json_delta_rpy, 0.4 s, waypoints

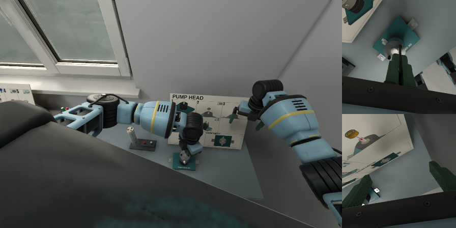R 582 -147 205, 1 0 -100, 0 -100 0, 110. L 385 66 127, 1 0 -100, -67 -74 -1, 4. Base. Head 22 48. Camera 82 30 721, 62 25 -74, 37 -93 0

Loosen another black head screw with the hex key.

{"right": {"position": {"x": 0.1, "y": 0.0, "z": -0.1}}, "left": {"position": {"x": -1.7, "y": -3.9, "z": -1.0}, "rotation": {"roll": -0.5, "pitch": -0.1, "yaw": 24.5}, "grip": 0.00}}
